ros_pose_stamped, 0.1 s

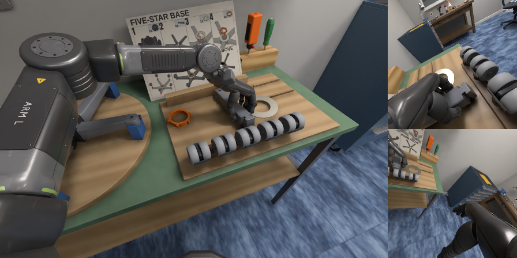R 328 -361 254, 0 0 -100, 100 0 0, 96, tips 15 -12 123, 21 106 124, 4 106 125, -13 107 122, -28 104 102. L 581 56 40, -18 -14 -97, -64 77 1, 33, tips 16 -22 124, 20 -71 125, 4 -70 125, -13 -69 121, -27 -68 109. Base. Head 22 39. Camera 162 30 428, 60 29 -75, 36 -93 -7
right_pose: {position: {x: 0.3275, y: -0.3611, z: 0.2543}, orientation: {x: 0.708, y: 0.707, z: 0.002, w: 0.001}}
right_gripper: {position: 0.0960}
right_thumb: {thumb_x: 0.0150, thumb_y: -0.0120, thumb_z: 0.1231}
right_index: {index_x: 0.0211, index_y: 0.1057, index_z: 0.1242}
right_middle: {middle_x: 0.0040, middle_y: 0.1063, middle_z: 0.1253}
right_ring: {ring_x: -0.0125, ring_y: 0.1067, ring_z: 0.1216}
right_little: {little_x: -0.0281, little_y: 0.1044, little_z: 0.1022}
left_pose: {position: {x: 0.5807, y: 0.0561, z: 0.0400}, orientation: {x: 0.340, y: -0.934, z: 0.035, w: 0.109}}
left_gripper: {position: 0.0334}
left_thumb: {thumb_x: 0.0165, thumb_y: -0.0221, thumb_z: 0.1243}
left_index: {index_x: 0.0203, index_y: -0.0710, index_z: 0.1252}
left_middle: {middle_x: 0.0036, middle_y: -0.0699, middle_z: 0.1251}
left_ring: {ring_x: -0.0128, ring_y: -0.0688, ring_z: 0.1214}
left_little: {little_x: -0.0274, little_y: -0.0675, little_z: 0.1092}
base: {forward: 0.0000, left: 0.0000, turn_left: 0.000}
head: {pan: 0.380, tilt: 0.676}

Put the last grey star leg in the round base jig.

right_pose: {position: {x: 0.3278, y: -0.3610, z: 0.2542}, orientation: {x: 0.708, y: 0.707, z: 0.002, w: 0.002}}
left_pose: {position: {x: 0.5814, y: 0.0563, z: 0.0703}, orientation: {x: 0.340, y: -0.933, z: 0.036, w: 0.109}}
left_gripper: {position: 0.0188}
left_thumb: {thumb_x: 0.0172, thumb_y: -0.0493, thumb_z: 0.1157}
left_index: {index_x: 0.0201, index_y: -0.0558, index_z: 0.1213}
left_middle: {middle_x: 0.0041, middle_y: -0.0606, middle_z: 0.1222}
left_ring: {ring_x: -0.0125, ring_y: -0.0652, ring_z: 0.1205}
left_little: {little_x: -0.0271, little_y: -0.0674, little_z: 0.1091}
